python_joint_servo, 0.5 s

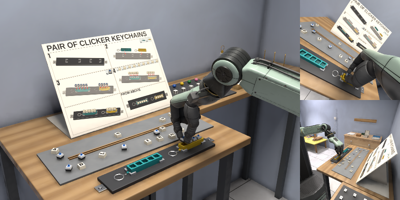R joints -24 -9 113 -15 -67 23, 496 155 53, 4 0 -100, 100 4 4, 0, tips 19 43 148, 22 70 150, 8 53 78, -13 51 69. Torso joints 727. Base. Camera -148 647 486, 80 -47 -38, -51 -86 0
arm.servo_j([-0.426, -0.157, 1.966, -0.258, -1.177, 0.403])
arm.gripper.move(0.000)
arm.move_thumb(0.019, 0.043, 0.148)
arm.move_index(0.022, 0.070, 0.150)
arm.move_middle(0.008, 0.053, 0.078)
arm.move_ring(-0.013, 0.051, 0.069)
torso.move(0.727)
base.move(0.000, 0.000, 0.000)

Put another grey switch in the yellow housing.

arm.servo_j([-0.445, -0.162, 1.941, -0.289, -1.154, 0.417])
arm.move_thumb(0.020, 0.049, 0.147)
arm.move_index(0.023, 0.064, 0.148)
arm.move_middle(0.008, 0.054, 0.078)
